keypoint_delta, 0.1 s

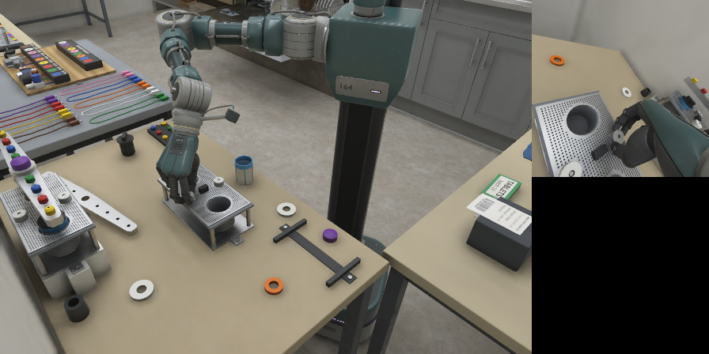R -181 571 692, 0 100 1, -29 1 -96, 15, tips 14 31 124, 25 61 125, 6 62 125, -10 41 58, -21 41 53. Base. Camera 1458, -1 60 80, 100 1 0

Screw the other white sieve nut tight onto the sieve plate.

R500501499504500483498499521t505521493i497488496m500489495r500501499l500500499 B500500500
